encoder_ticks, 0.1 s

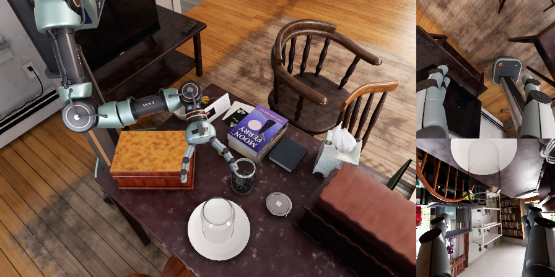R joints -5 38 103 -24 -93 -5, 426 -615 214, 12 -87 -47, 99 14 -1, 126, tips 0 -75 145, 12 74 147, -12 74 147. L joints -13 138 121 -52 55 -65, 411 362 394, 0 0 -100, 0 -100 0, 126, tips 0 75 145, 12 -74 147, -12 -74 147. Torso joints 770. Camera 403 -1024 888, 4 62 -79, 99 -11 -4
1996,2484,3222,1777,991,1987,126,0,-75,145,12,74,147,-12,74,147,1897,3616,3423,1451,2679,1305,126,0,75,145,12,-74,147,-12,-74,147,770

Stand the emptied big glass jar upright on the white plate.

1998,2481,3241,1773,971,1977,126,0,-75,145,12,74,147,-12,74,147,1897,3617,3423,1451,2679,1305,126,0,75,145,12,-74,147,-12,-74,147,770
